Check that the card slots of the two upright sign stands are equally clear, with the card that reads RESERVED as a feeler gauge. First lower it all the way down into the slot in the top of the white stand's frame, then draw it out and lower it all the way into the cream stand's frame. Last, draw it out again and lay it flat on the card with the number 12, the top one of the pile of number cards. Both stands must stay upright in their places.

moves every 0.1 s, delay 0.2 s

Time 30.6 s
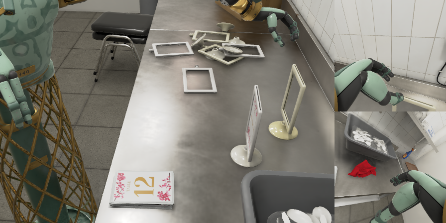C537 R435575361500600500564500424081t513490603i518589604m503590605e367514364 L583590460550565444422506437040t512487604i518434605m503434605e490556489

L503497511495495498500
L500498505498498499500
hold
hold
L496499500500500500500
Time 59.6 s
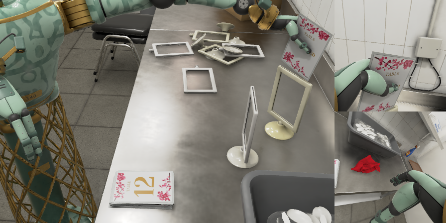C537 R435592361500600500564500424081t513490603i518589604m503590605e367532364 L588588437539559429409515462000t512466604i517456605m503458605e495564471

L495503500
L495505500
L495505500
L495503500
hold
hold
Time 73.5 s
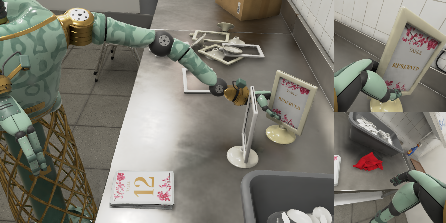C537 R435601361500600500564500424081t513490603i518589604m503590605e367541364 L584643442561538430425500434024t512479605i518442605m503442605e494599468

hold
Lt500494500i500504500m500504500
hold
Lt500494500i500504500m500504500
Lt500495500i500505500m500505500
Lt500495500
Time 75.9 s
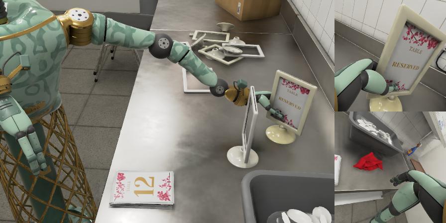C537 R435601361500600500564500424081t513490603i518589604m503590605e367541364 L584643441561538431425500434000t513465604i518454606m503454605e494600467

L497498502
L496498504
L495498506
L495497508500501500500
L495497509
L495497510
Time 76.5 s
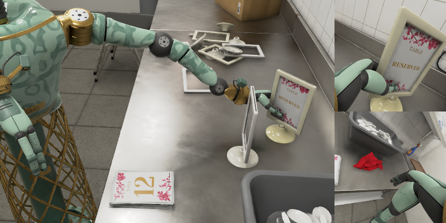C537 R435601361500600500564500424081t513490603i518589604m503590605e367541364 L584643443561538430425500434000t513465604i518454605m503454605e494599470

L495496509
L495492508500501500500
L496483505
L497474502501502500500
L497469501502502501500
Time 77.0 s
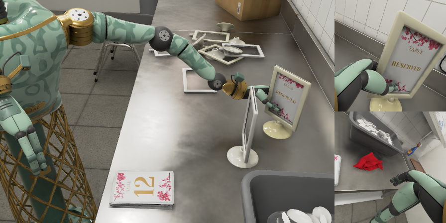C537 R435601361500600500564500424081t513490603i518589604m503590605e367541364 L583641448560538430424500435000t513465604i518454605m503453605e494597474

L497467500502502501500
L497469499503501503500
L497473498506500505500
L497476497508499506500
L498479498508499506500
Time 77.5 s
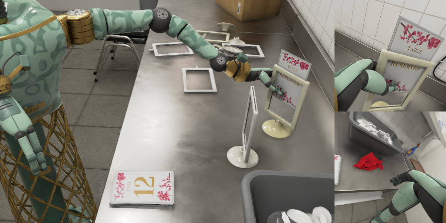C537 R435601361500600500564500424081t513490603i518589604m503590605e367541364 L583626449556544430422500437000t513465604i518454605m503453605e493583482

L498483500507499505500
L498488502505498504500
L498493502
hold
hold
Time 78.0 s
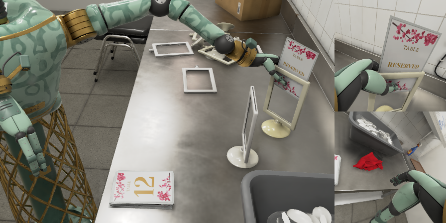C537 R435602360500600500564500424081t513490603i518589604m503590605e367541364 L583618448553557437423500436000t512465604i518454605m503453605e493572477

hold
hold
hold
hold
L497500500
hold
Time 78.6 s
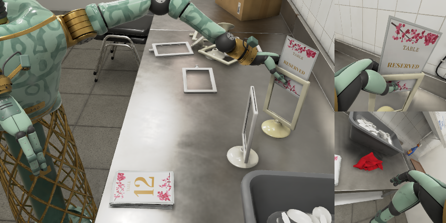C537 R435601361500600500564500424081t513490603i518589604m503590605e367541364 L583618448553557438424500435000t512465604i518454605m503453605e493571476

hold
L497499501
hold
L497499501501500501500t500498500m501502500
L497499500502501502500
L498499500503502504500
L498500501505503507500m500501499
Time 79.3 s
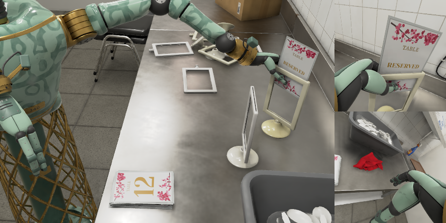C537 R435601361500600500564500424081t513490603i518589604m503590605e367541364 L583618448552559438424500435000t512465605i518454605m504453605e494570475

L498498501506504508500
L499495500506504507500t501498499
L499496499506504508500
L498498499506504509500i500501500
L497499500507503508500
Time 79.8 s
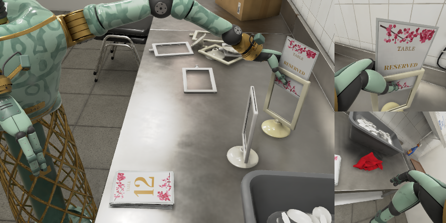C537 R435602360500600500564500423081t513490603i518589604m503590605e367541364 L584618448540570441420496441000t512465605i518455605m504454605e495570458

L497499500507502505500
L497499498506501503500
L497499497504500501500
L497499498502499499500
L496499500
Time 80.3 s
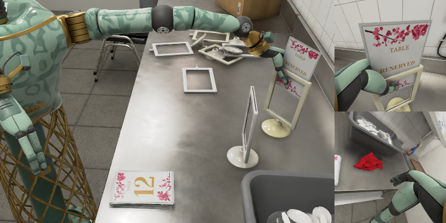C537 R435601361500600500564500424081t513490603i518589604m503590605e367541364 L584618448529580448418493443000t513465605i518454606m504454605e496576456

hold
hold
hold
hold
Lt500499499
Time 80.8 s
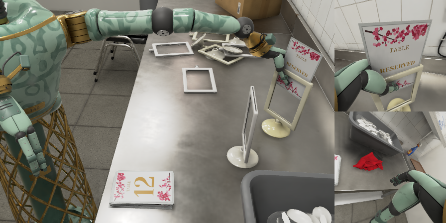C537 R435601361500600500564500424081t513490603i518589604m503590605e367541364 L585618447530581450418495443000t513465605i518454606m504454605e496577456

L496499499t500499500i500500499
Lt500501500i500499500m500499500
Lt500502500i500497500m500497500
Lt500503500i500496500m500496500
L496500500t500505500i500495500m500495500
Lt500510500i500491500m500491500
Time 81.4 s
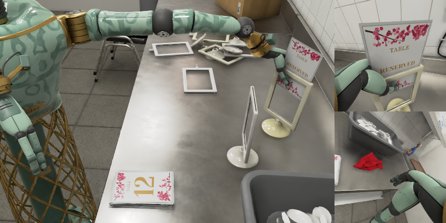C537 R435601361500600500564500424081t513490603i518589604m503590605e367541364 L585618447530581450418495443003t513467605i518453605m504452605e496578456

L495499500t500509500m500494500
hold
hold
hold
hold
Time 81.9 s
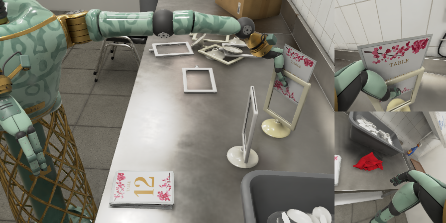C537 R435601361500600500564500424081t513490603i518589604m503590605e367541364 L585618447530581450418495443022t513477605i518443605m504444605e496579457

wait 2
L496498499498500499500
L497497497495500497500
L498494496492500495500
L498492494489500493500
L499491493488500492500
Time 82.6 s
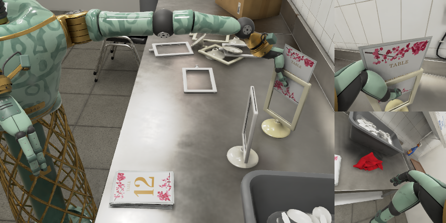C537 R435601361500600500564500424081t513490603i518589604m503590605e367541364 L586617446532577446418494443022t513478605i518443605m504444605e496577456

L500491493487500492500
L500490494487500492500
L499490495487500492500
L499490495486500492500
L499490496487500492500
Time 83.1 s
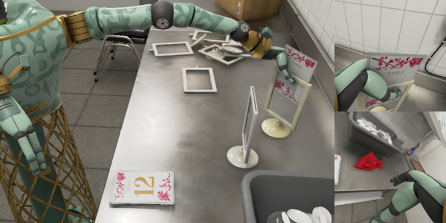C537 R435601361500600500564500424081t513490603i518589604m503590605e367541364 L588611441542557429417493445022t513478605i518443605m504444605e495573461

L498489496487500492500e501508515
L498489496487500491500e500511514
L497489496487501491500e500513512
L497488497487501492500e500513508
L497487497487500492500e500511503
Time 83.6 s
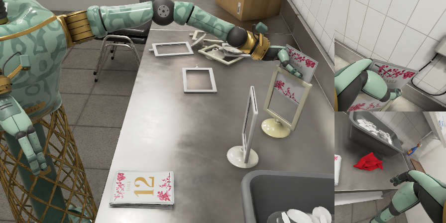C537 R435601361500600500564500424081t513490603i518589604m503590605e367541364 L590606439548533419416491446022t513478605i518443605m504444605e496576468

L496488498488500492500m500499500
L496491499491500493500
L496494499494500496500
L495496499497500498500
hold
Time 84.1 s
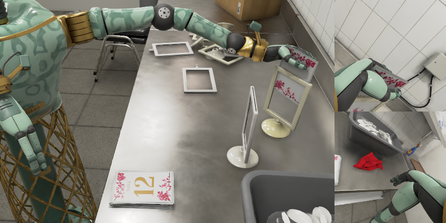C537 R435601361500600500564500424081t513490603i518589604m503590605e367541364 L590599438551506414415491449022t513478605i518443605m504443605e496581471

hold
Lt500495500i500504500m500503500
Lt500494500i500505500m500504500
Li500505500m500504500
Lt500495500i500506500m500504500
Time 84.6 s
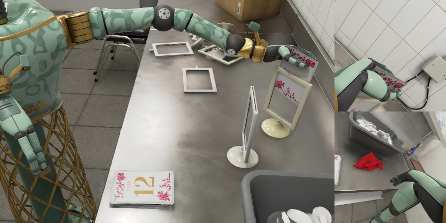C537 R435601361500600500564500424081t513490603i518589604m503590605e367541364 L590599438551504414415491449019t513476605i518445605m504444605e496581472

Lt500495500i500505500m500504500
Lt500495500i500506500m500504500
Lt500495500i500506500m500504500
Lt500495500i500506500m500504501
Lt500495499m500504500
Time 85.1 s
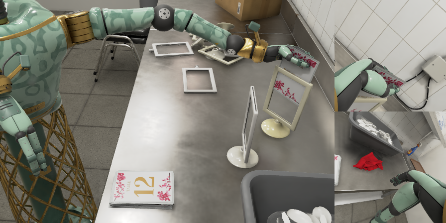C537 R435601361500600500564500424081t513490603i518589604m503590605e367541364 L590599437551504414414491449004t513468605i518453606m504451605e496581472

Lt500500499i499502499m500505500
Lt500496498i499504498m500501499
Lt501491497i499506498m500501499
Lm500500499
hold
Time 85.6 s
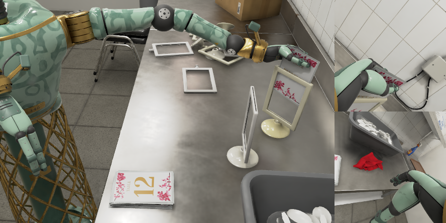C537 R435601361500600500564500424081t513490603i518589604m503590605e367541364 L590599437551504414415491449000t513467605i518457605m504455605e496581472

hold
Lm500502499
hold
hold
L494498499
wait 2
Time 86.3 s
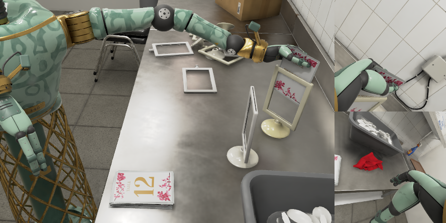C537 R435601361500600500564500424081t513490603i518589604m503590605e367541364 L590599437551504414415491449000t513466605i518457606m504454605e496581472

L496499500
hold
L495499501499500499500
L493498503498500499500
L491497506496499498500
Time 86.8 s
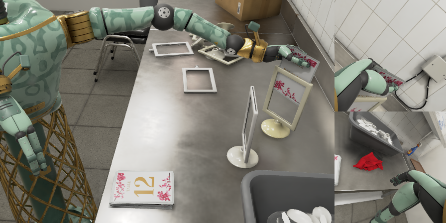C537 R435601361500600500564500424081t513490603i518589604m503590605e367541364 L590598437551504414414491449000t513466605i518457606m504454605e496581472

L489495509494499496500
L490491509495500496500
L492487506497500498500
L494483502498500499500
L495479500
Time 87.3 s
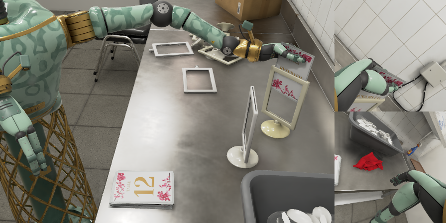C537 R435601361500600500564500424081t513490603i518589604m503590605e367541364 L587596441551495414414491449000t513466605i518457606m504454605e494579479

L496476500
L496474500
L496472500
L496470500
L496472500
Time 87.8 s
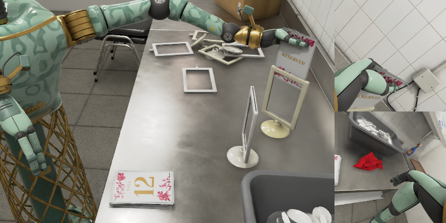C537 R435601360500600500564500424081t513490603i518589604m503590605e367541364 L587584441551494414414490449000t513466605i518457606m504454605e492575482

L495479500
L495487500
hold
hold
Lt500493498m500501500
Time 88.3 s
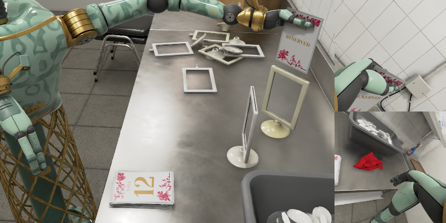C537 R435601361500600500564500424081t513490603i518589604m503590605e367541364 L587573442551494414414490449000t513466605i518457606m504454605e492572482

hold
L493498496500501500500t501490497i499507497m500502499
L489497493499501501500t501489496
L482496487499501503500i499507497
L473495480499502504500
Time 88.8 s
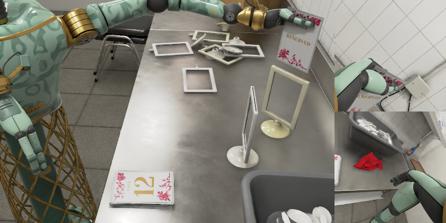C537 R435601361500600500564500424081t513490603i518589604m503590605e367541364 L586573440551494414414490450000t512466605i518457606m504454605e491570482

L465495476498502506500
L460495473498502508500
L458498471497503509500e480460477
L458501471496504510500e479465472
L459507472496505512500e480472474
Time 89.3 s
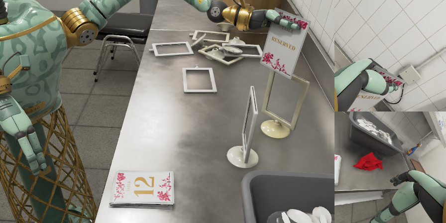C537 R435601361500600500564500424081t513490603i518589604m503590605e367541364 L570570428548496413414479453000t512465604i517457606m503454605e481548477

L459514474496506514500e483480478
L459520475495507516500e486486482
L459524476494507517500e488490484
L459525477494507518500e491493485
L458526477494508518500e493495485
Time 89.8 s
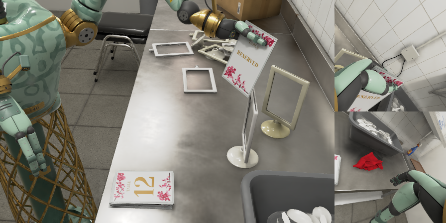C537 R435602361500600500564500424081t513490603i518589604m503590605e367541364 L548577415541499409419455463000t512465604i517457606m503454605e470536466

L458526476494508518500e495497485
L459527476494507518500e497499484
L459527477494507518500e498500482
L458526478494508518500e499502480
L458526478494508517500e500503477
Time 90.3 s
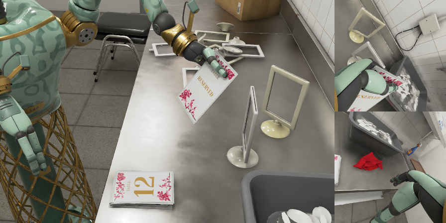C537 R435601361500600500564500424081t513490603i518589604m503590605e367541364 L526591403531500405435427479000t512465604i517457606m503454605e466533457

L459526478494507517500e504506479
L460526478494507517500e510509484
L462527479494507517500
L467528483495506514500
L473530487496505511500
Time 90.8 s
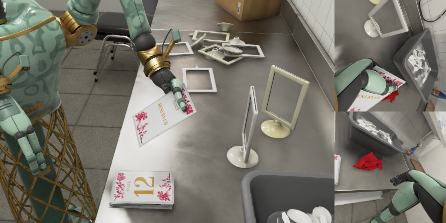C537 R435601360500600500564500424081t513490603i518589604m503590605e367541364 L506603392520497402457410493000t512465604i517457606m503454605e466535448

L481533491498504508500
L489535495499503504500
L495537499499501502500
L498538500
L499536501
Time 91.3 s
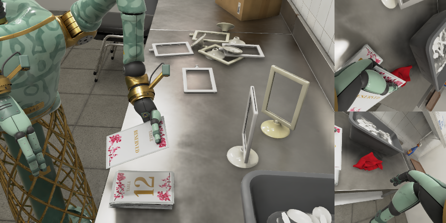C537 R435601360500600500564500424081t513490603i518589604m503590605e367541364 L494622386513494401474403502000t512465604i517457606m503454605e478551436

L498531501
L498524501e510525497
L498516501e508517501
L499508501
L499503501
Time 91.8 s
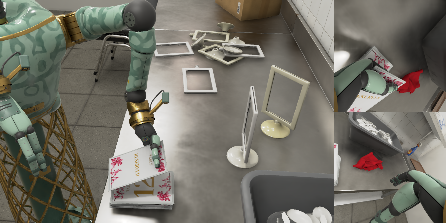C537 R435601360500600500564500424081t513490603i518589604m503590605e367541364 L494639386514494401475403503000t512465604i517457606m503454605e484567432

hold
hold
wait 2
L500500501
L502500501
L502500502
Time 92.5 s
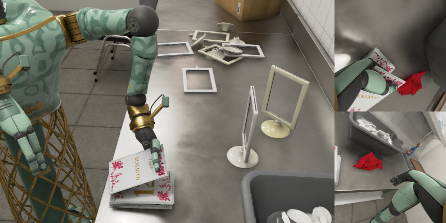C537 R435601360500600500564500424081t513490603i518589604m503590605e367541364 L494641386514494401475403502000t512465604i517457606m503454605e485568432

hold
hold
hold
L499501500
L499503500
L500507500500500501500
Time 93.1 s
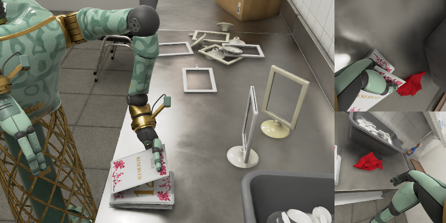C537 R435601360500600500564500424081t513490603i518589604m503590605e367541364 L495641386514494401475403502000t512465604i517457606m503454605e485568432

L501509500
L501510500500500501500
L500510500
L500508500
L500504500499500501500
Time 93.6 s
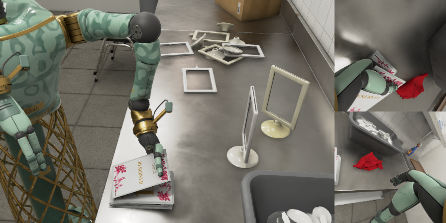C537 R435601360500600500564500424081t513490603i518589604m503590605e367541364 L495646385514494401476403502000t512465604i517457606m503454605e486572432

L499501500
L498500501500499500500
L498500501
hold
Lt501493498i500506498
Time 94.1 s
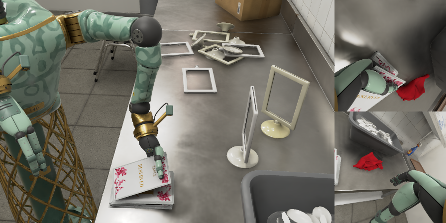C537 R435601360500600500564500424081t513490603i518589604m503590605e367541364 L496647385515494401477403503000t512465604i517457606m503454605e486574432

Lt500497499i500502499m500501500
Lt500501500i500499500m500499500
Lt500502500i500498500m500498500
Lt500503500i500497500m500496500
Lt500504500i500496500m500495500
Lt500506500i500494500
Lt501504500
